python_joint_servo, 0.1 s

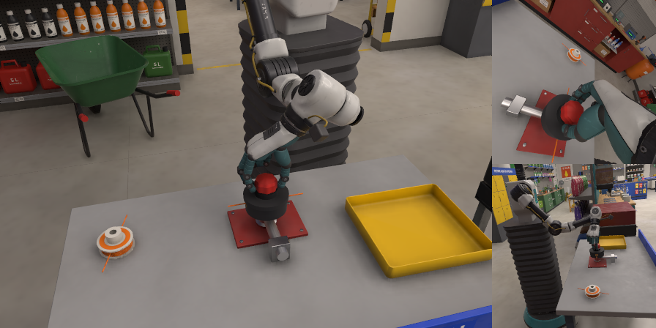R joints 32 1 72 -37 -113 97, 482 -346 117, 0 0 -100, -34 -94 0, 45, tips 16 17 125, 24 77 126, 6 77 125, -10 40 66, -22 39 59. Torso joints 453. Base. Camera 1110 -629 638, -77 29 -56, 38 93 -3
arm.servo_j([0.562, 0.025, 1.261, -0.641, -1.979, 1.690])
arm.gripper.move(0.045)
arm.move_thumb(0.016, 0.017, 0.125)
arm.move_index(0.024, 0.077, 0.126)
arm.move_middle(0.006, 0.077, 0.125)
arm.move_ring(-0.010, 0.040, 0.066)
arm.move_little(-0.022, 0.039, 0.059)
torso.move(0.453)
base.move(0.000, 0.000, 0.000)

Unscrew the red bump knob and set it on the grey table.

arm.servo_j([0.552, 0.024, 1.277, -0.644, -1.966, 1.674])
arm.gripper.move(0.027)
arm.move_thumb(0.015, 0.020, 0.125)
arm.move_index(0.024, 0.071, 0.126)
arm.move_middle(0.006, 0.072, 0.125)
arm.move_ring(-0.010, 0.040, 0.065)
arm.move_little(-0.021, 0.039, 0.059)
